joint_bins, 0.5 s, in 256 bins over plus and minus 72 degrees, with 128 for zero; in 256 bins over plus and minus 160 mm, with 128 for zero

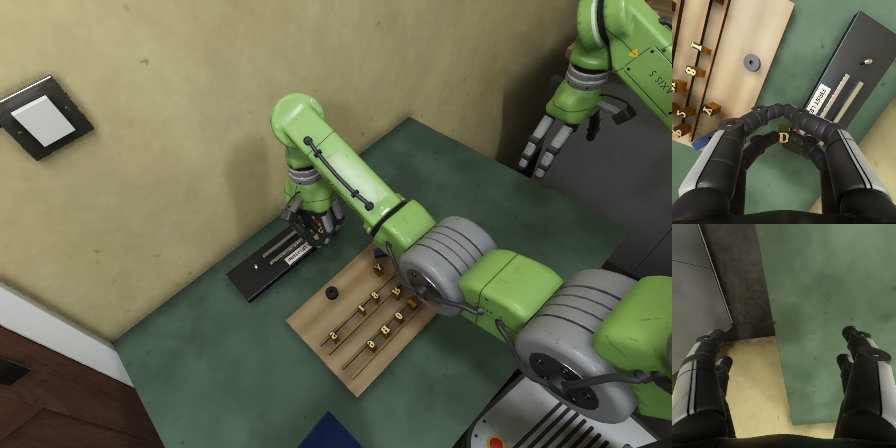R joints -2 -39 93 64 106 164 18, 421 -183 130, 0 0 -100, 0 100 0, 126, tips 18 -74 147, 18 74 147, -18 74 147, -18 -74 147. L joints 5 26 33 51 108 152 -41, 596 277 89, -8 13 -99, 86 51 0, 0, tips 18 3 146, 18 -7 146, -18 -12 146, -18 13 146. Torso joints 734. Base. Camera 154 426 703, 56 -25 -79, -57 -81 -16

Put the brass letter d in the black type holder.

128 128 128 128 128 128 128 255 128 128 128 128 128 128 128 128 128 128 128 128 133 176 75 117 154 109 233 0 128 128 128 128 128 128 128 128 128 128 128 128 128 128 128 128
